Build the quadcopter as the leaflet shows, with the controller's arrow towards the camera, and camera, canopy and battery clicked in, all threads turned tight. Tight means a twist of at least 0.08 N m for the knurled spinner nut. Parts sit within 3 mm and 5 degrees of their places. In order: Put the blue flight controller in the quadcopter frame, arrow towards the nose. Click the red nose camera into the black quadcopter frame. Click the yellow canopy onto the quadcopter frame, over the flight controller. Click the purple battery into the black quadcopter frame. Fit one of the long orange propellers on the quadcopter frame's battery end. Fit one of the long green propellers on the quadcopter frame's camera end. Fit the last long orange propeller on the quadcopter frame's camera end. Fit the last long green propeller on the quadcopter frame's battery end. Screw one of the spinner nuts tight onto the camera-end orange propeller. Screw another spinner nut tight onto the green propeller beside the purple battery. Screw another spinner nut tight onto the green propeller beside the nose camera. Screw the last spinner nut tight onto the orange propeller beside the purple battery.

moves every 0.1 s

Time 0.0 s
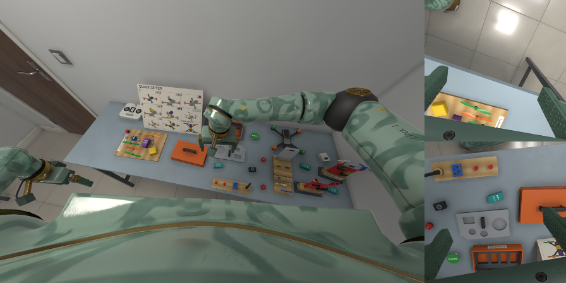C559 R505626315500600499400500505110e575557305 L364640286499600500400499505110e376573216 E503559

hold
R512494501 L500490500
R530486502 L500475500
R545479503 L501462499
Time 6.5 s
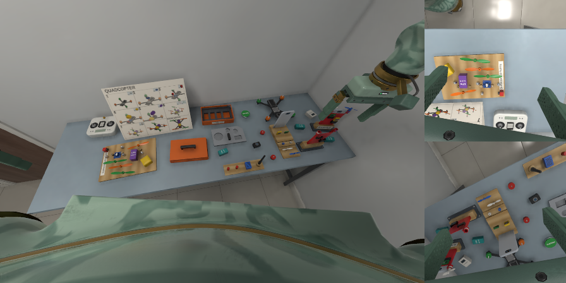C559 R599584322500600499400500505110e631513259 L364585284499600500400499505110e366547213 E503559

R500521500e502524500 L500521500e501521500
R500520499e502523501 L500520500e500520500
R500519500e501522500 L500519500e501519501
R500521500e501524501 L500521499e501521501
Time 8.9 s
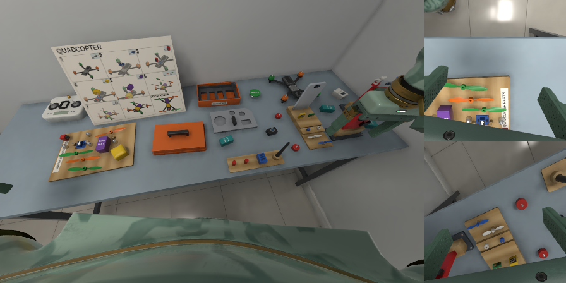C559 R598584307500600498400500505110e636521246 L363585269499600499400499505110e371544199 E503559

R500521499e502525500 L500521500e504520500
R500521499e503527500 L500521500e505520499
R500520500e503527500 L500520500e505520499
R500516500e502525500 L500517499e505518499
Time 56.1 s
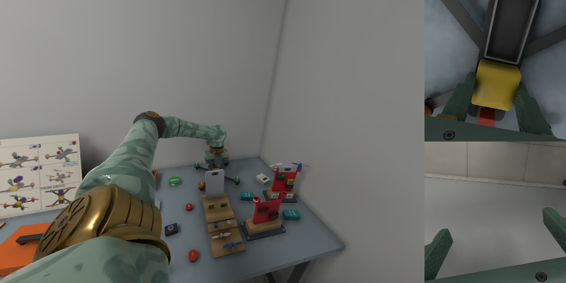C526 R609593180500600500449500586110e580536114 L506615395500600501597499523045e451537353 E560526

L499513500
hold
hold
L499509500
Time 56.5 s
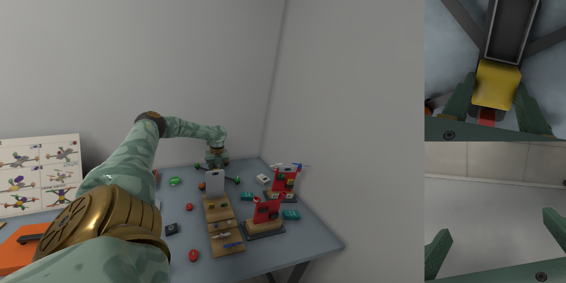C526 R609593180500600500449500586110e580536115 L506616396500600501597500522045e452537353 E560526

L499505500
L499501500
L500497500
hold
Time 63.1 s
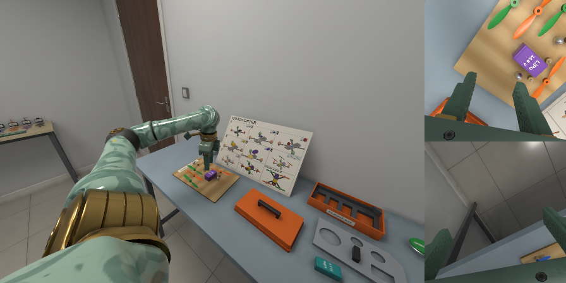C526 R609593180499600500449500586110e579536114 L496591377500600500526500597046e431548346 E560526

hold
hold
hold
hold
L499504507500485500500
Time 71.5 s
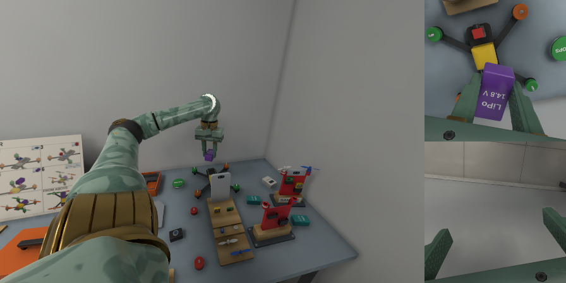C526 R609593180499600500449500586110e579536114 L497581382500600500404500526033e435541348 E560526

L500510511500489500500
L501523523500478500500
L501534532501470500500
L501539534501468500500
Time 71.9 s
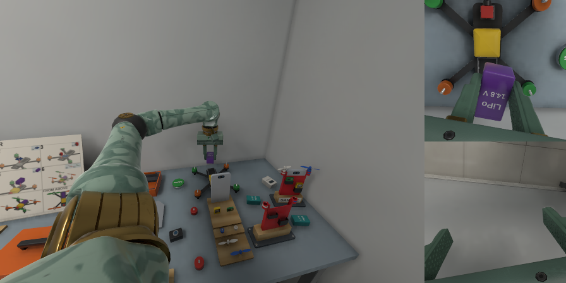C526 R609593180500600500449500586110e579536114 L498592391500600500400500494033e438537349 E560526

L500537525501477500500
L500531512502489500500
L499526503
L499522500
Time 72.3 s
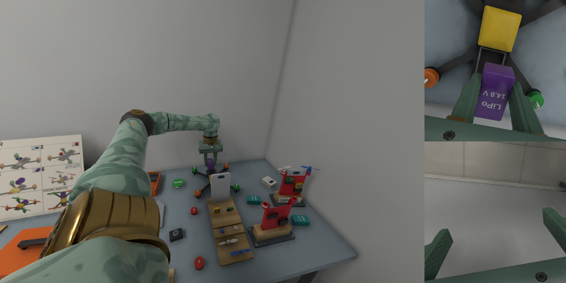C526 R609593180500600500449500586110e579536114 L498605396499600501402500479033e443535350 E560526

L499514499
hold
hold
hold
L500499500
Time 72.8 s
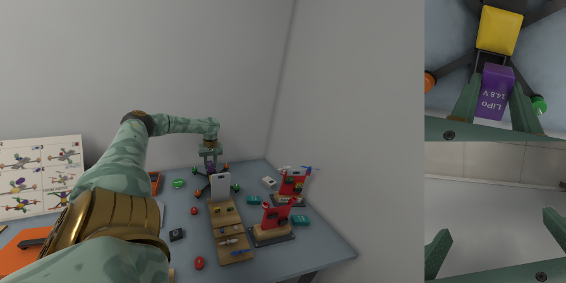C526 R609593180499600500449500586110e579536114 L498607396500600501402500479033e443536350 E560526

hold
L503499499
L507500498
L508500497
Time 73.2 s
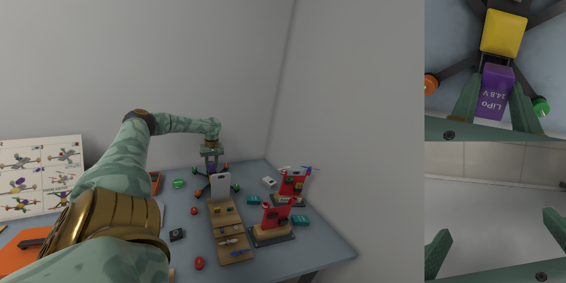C526 R609593180499600500449500586110e579536114 L500607396499600501402500479033e445535351 E560526

hold
hold
hold
L500499500
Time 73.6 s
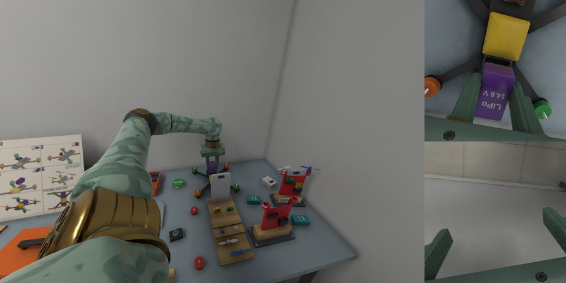C526 R609593180499600500449500586110e580536114 L500607396500600501402500479033e446534351 E560526

L500500500
L500504500
L499507500
L500509500500501499500
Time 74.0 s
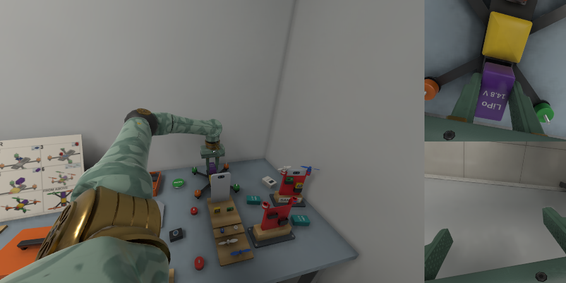C526 R609593180499600500449500586110e579536114 L500610396500600501402500479033e446535351 E560526

L500510500
L499510500
L499510500
L500509500
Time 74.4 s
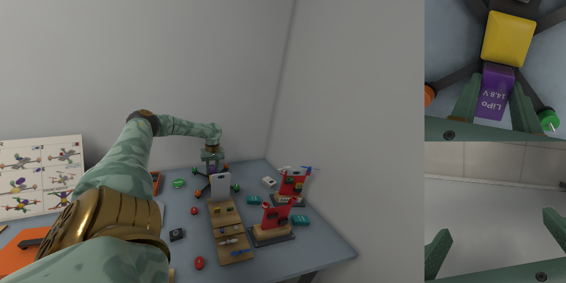C526 R609593180500600500449500586110e580536114 L500613396500600501402501480033e447535352 E560526

L500510500
L499513500
L499513500
L499512500e501505502
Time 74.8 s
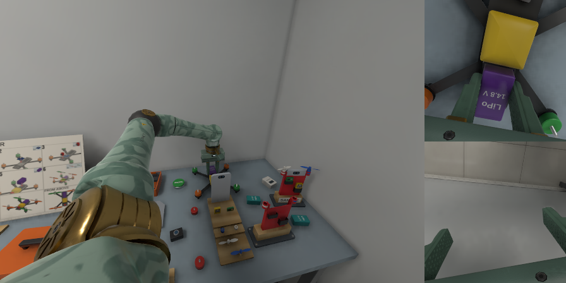C526 R609593180500600500449500586110e580536115 L501615397500600502402501480033e448535353 E560526

Le500506501
L499508500
L499504500
L499500500
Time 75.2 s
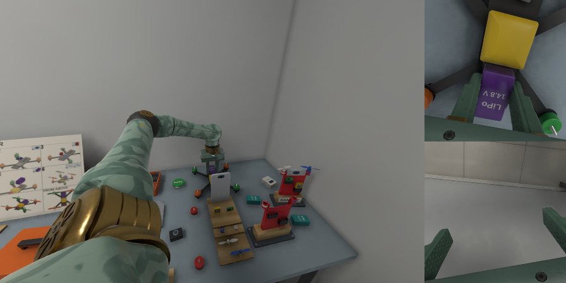C526 R609593180499600500449500586110e580536114 L500614396500600502402501480033e447536352 E560526

L500497500
L500496500
hold
hold
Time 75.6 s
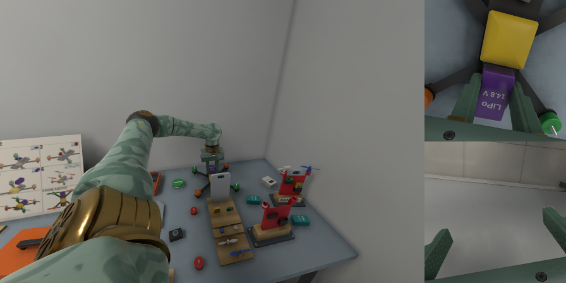C526 R609593180500600500449500586110e579536114 L500614396500600501402501480033e447536351 E560526

hold
L500500499
L500501499500500500513
hold
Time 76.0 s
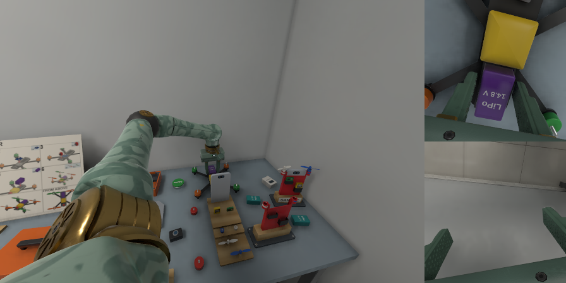C526 R609593180500600500449500586110e579536114 L500614396500600502402501480046e447536351 E560526

hold
hold
L499498500
L499487499
L500475498500503500495
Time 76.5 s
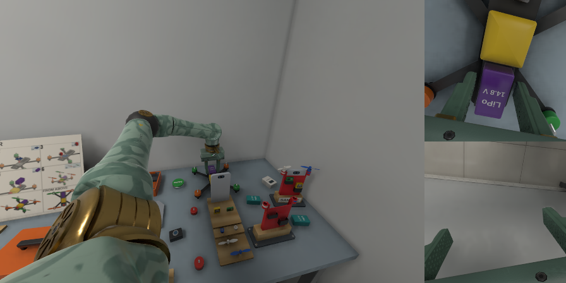C526 R609593180499600500449500586110e579536114 L500612396500600501402501480046e446536351 E560526

L501467492499515500500
L501467486499528501494
L501473481500537500500
L501480479500540500494
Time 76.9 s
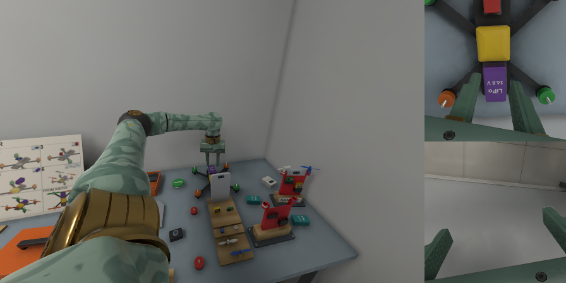C526 R609593180499600500449500586110e579536114 L501600391500600501401500514035e441536350 E560526

L502483479499541500500
L502484480499541501496
L501486481499538501500
L501488484499531500500
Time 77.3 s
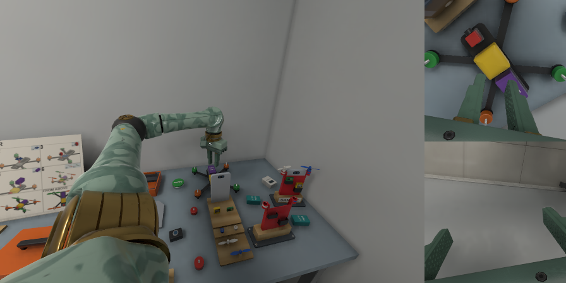C526 R609593180499600500449500586110e579536114 L501593383500600500425500566025e437539348 E560526

L500493490499518500500
L500497496500507500500
hold
hold
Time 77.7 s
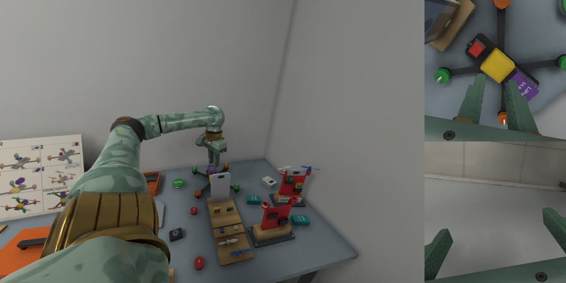C526 R609593180499600500449500586110e579536114 L502591380500600500437500578025e436540348 E560526

hold
B497501506
B493503516
B488505528
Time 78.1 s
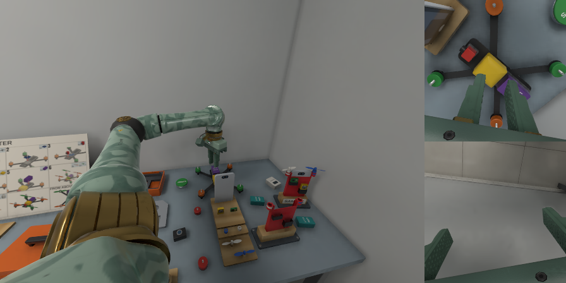C526 R609593180499600500449500586110e579536113 L501591380500600500437500577025e438540349 E560526

B483507539
B477509549
B473511558
B470512566
